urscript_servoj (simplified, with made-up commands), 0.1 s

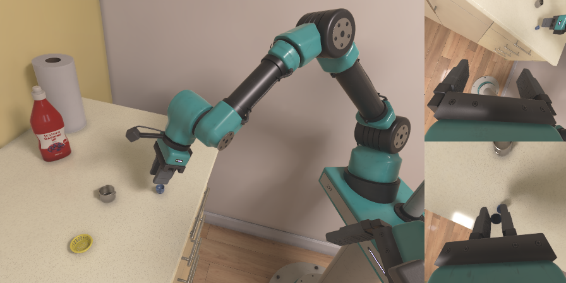R joints -20 48 84 -34 37 -152, 770 -45 78, 36 10 -93, 25 -97 0, 22. L joints -1 2 115 2 31 172, 528 323 243, 54 -32 -78, -12 -95 30, 94. Camera 761 458 567, -18 -78 -60, -98 14 11
right: servoj([-0.3546, 0.8413, 1.4628, -0.6009, 0.6440, -2.6556])
right: rq_move(195)
left: servoj([-0.0197, 0.0362, 2.0025, 0.0355, 0.5335, 3.0078])
left: rq_move(0)

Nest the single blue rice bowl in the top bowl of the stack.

right: servoj([-0.3397, 0.8234, 1.5008, -0.6131, 0.6235, -2.6511])
right: rq_move(201)
left: servoj([-0.0202, 0.0362, 2.0030, 0.0335, 0.5330, 3.0098])
